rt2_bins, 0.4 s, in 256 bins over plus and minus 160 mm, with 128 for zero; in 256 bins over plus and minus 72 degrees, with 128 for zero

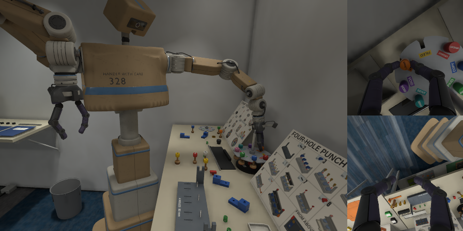R 345 -249 1089, 1 0 -100, -57 82 0, 40, tips 0 -29 146, 0 28 147. L 369 629 877, 18 11 -98, 50 -87 0, 18, tips 0 18 145, 0 -17 146. Base. Camera 973 -206 1291, -87 43 -26, 44 90 1

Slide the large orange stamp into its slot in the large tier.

0 128 128 128 128 128 128 173 128 128 128 128 128 128 128 128 128 128 128 128 193 128 139 130 128 114 130 128 128 128
